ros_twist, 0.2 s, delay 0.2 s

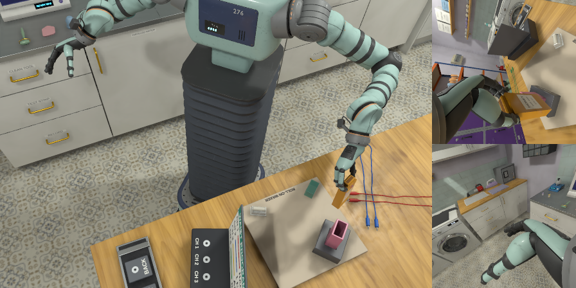R 402 -388 1258, 81 10 -58, -8 -96 -28, 81, tips 13 -10 103, 18 89 104, 3 90 105. L 329 484 1109, 20 41 -89, -93 37 -4, 42, tips 13 -10 105, 18 -64 105, 3 -65 105. Base. Camera 986 329 2040, -55 -21 -81, -38 92 2

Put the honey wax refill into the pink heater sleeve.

right_twist: {linear: {x: 0.004, y: 0.000, z: -0.001}, angular: {x: 0.00, y: 0.00, z: 0.00}}
right_gripper: {position: 0.081}
right_thumb: {thumb_x: 0.000, thumb_y: 0.000, thumb_z: 0.000}
right_index: {index_x: 0.000, index_y: 0.000, index_z: 0.000}
right_middle: {middle_x: 0.000, middle_y: 0.000, middle_z: 0.000}
left_twist: {linear: {x: 0.134, y: 0.027, z: -0.009}, angular: {x: 0.07, y: -0.08, z: 0.52}}
left_gripper: {position: 0.028}
left_thumb: {thumb_x: 0.000, thumb_y: 0.000, thumb_z: 0.000}
left_index: {index_x: 0.000, index_y: 0.000, index_z: 0.000}
left_middle: {middle_x: 0.000, middle_y: 0.000, middle_z: 0.000}
cmd_vel: {linear: {x: 0.000, y: 0.000}, angular: {z: 0.00}}
